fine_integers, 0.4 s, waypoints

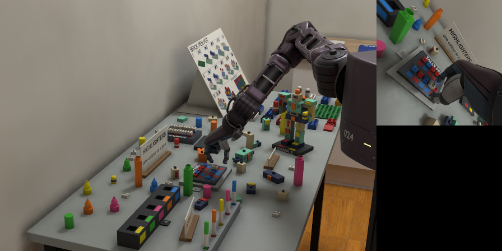R 213 -487 836, -18 -8 -98, 72 -69 -7, 17, tips 13 19 105, 13 60 106, 6 37 62, -8 34 55, -18 33 50. Base. Camera 915 907 1519, -37 -86 -35, -92 40 1
21293,-48651,83621,28745,12266,-3043,1702,1273,1857,10473,1294,5953,10577,551,3686,6222,-812,3386,5530,-1833,3281,4962,0,0,0

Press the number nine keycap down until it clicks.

20596,-48103,83543,29751,12703,-1980,1711,1299,1866,10465,1285,5931,10576,545,3692,6242,-812,3388,5547,-1795,3331,4914,-7,-1,-2
